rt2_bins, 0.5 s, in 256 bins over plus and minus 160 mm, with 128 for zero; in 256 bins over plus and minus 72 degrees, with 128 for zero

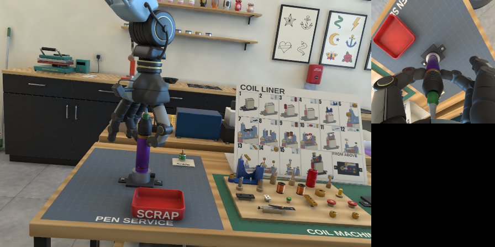R 773 -62 109, 1 0 -100, -44 90 0, 26, tips 0 -27 157, 30 94 176, 0 23 159, -30 94 176. Base. Camera 579 -751 334, 39 89 -22, 92 -38 11

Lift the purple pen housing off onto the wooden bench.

0 127 128 129 127 128 217 235 128 128 128 128 128 128 128 128 128 128 128 128 128 128 128
